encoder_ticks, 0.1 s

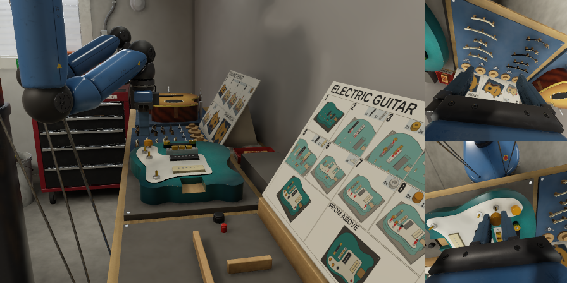R joints -42 -9 121 0 -113 50, 296 -24 996, 0 0 -100, 14 99 0, 24. L joints 21 -21 140 8 -98 -18, 352 286 1056, 37 0 -93, 0 100 0, 94. Torso joints 830. Base. Camera 151 -1037 1260, 32 90 -28, 94 -33 1
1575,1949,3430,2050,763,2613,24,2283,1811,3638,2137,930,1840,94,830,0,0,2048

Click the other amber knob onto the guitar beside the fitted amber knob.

1574,1946,3420,2050,776,2614,15,2284,1811,3638,2137,929,1840,94,830,0,0,2048
